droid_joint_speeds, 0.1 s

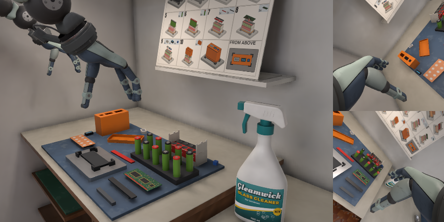R joints 164 -14 -44 113 -45 -21 -2, 474 -307 247, 0 0 -100, 100 0 0, 81, tips 13 -10 103, 18 89 104, 3 90 105, -11 90 102. L joints 166 11 15 106 20 -23 -7, 530 186 243, 0 0 -100, -100 0 0, 81, tips 13 10 103, 18 -89 104, 3 -89 105, -11 -90 102. Torso joints 711. Base. Camera 252 -814 378, 55 78 -28, 81 -58 -2

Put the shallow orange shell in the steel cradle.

[-0.04, 0.05, -0.01, -0.04, 0.00, 0.00, -0.02, 0.00, 0.000, 0.000, 0.000, 0.000, 0.000, 0.000, 0.000, 0.000, 0.000, 0.000, 0.000, 0.000, -0.03, -0.04, 0.03, -0.04, 0.01, -0.01, 0.02, 0.00, 0.000, 0.000, 0.000, 0.000, 0.000, 0.000, 0.000, 0.000, 0.000, 0.000, 0.000, 0.000, 0.000, 0.017, -0.046, 0.00]
